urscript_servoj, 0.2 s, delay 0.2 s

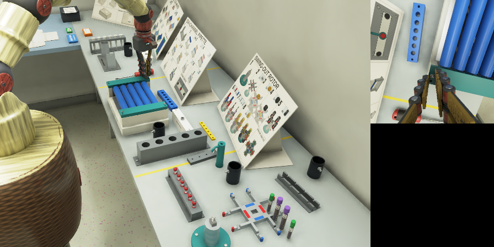R joints -45 54 20 52 -1 53 -61, 577 550 124, 1 0 -100, -96 -29 -1, 13. Torso joints 338. Base. Camera 205 -851 886, 31 75 -59, 93 -36 3
servoj([-0.7900, 0.9469, 0.3522, 0.9073, -0.0091, 0.9222, -1.0710])
rq_move(230)
set_torso([0.338])
set_base([0.000, 0.000, 0.0000])

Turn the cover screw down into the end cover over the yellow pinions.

servoj([-0.7895, 0.9270, 0.3642, 0.9313, -0.0089, 0.9059, -2.0705])
set_base([0.000, 0.000, 0.0002])
